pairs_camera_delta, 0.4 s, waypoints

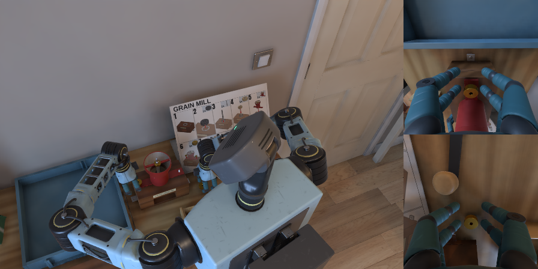R 18 199 1465, -2 64 77, 36 72 -59, 37, tips 19 -26 131, 19 26 131, -19 26 131, -19 -26 131. L -260 189 1356, 12 59 80, -36 -72 59, 36, tips 18 26 131, 19 -26 131, -19 -26 131, -19 26 131. Base. Camera 1274, 2 -64 -77

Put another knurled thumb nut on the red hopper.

R: position x=+0 y=+2 z=+3 rotation rx=+0.1 ry=-0.1 rz=+0.1 grip=-9 thumb thumb_x=+0 thumb_y=+5 thumb_z=+0 index index_x=+0 index_y=-5 index_z=+0 middle middle_x=+0 middle_y=-5 middle_z=+0 ring ring_x=+0 ring_y=+5 ring_z=+0 | L: position x=+0 y=+0 z=+0 grip=-1 thumb thumb_x=+0 thumb_y=+0 thumb_z=+0 index index_x=+0 index_y=+0 index_z=+0 middle middle_x=+0 middle_y=+0 middle_z=+0 ring ring_x=+0 ring_y=+0 ring_z=+0 | base forward=+0 left=+0 turn_left=+0.0
